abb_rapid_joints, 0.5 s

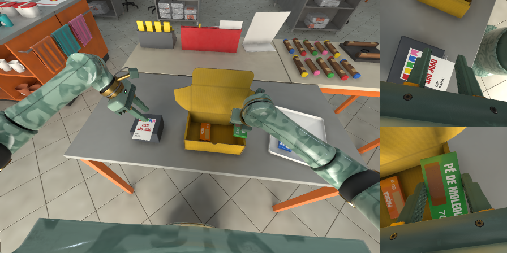R joints 42 32 -52 109 59 -111 -83, 514 -182 122, 49 -8 -87, -15 -99 1, 52. L joints 52 47 -46 101 115 -99 -14, 478 192 192, 4 -50 -87, -100 -9 0, 36. Torso joints 377. Base. Camera 126 4 605, 59 3 -81, 6 -100 0
T_ROB_R: MoveAbsJ [42.3,31.9,-51.7,108.6,58.8,-111.3,-83.2], vmax, fine, tool0;
T_ROB_R: g_MoveTo 51.6;
T_ROB_L: MoveAbsJ [52.4,46.7,-45.8,100.5,115.4,-99.3,-13.7], vmax, fine, tool0;
T_ROB_L: g_MoveTo 35.8;
Set_torso [377.1];
Set_base [0.0,0.0,0.0];

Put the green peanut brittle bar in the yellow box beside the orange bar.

T_ROB_R: MoveAbsJ [46.8,23.3,-55.3,101.2,57.0,-109.2,-87.3], vmax, fine, tool0;
T_ROB_R: g_MoveTo 48.6;
T_ROB_L: MoveAbsJ [52.4,46.7,-45.8,100.6,115.4,-99.3,-13.7], vmax, fine, tool0;
Set_base [0.2,-0.1,0.0];
